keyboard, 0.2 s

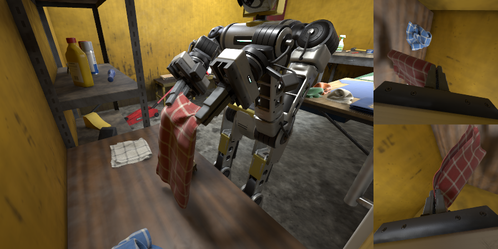R -37 151 405, -44 50 -75, 62 77 16, 3. L 30 143 305, -68 58 -45, -49 -81 -32, 4. Base. Camera 1269, -1 46 89, 100 2 0

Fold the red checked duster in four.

R> d1 f4 s1 L> f2 s1
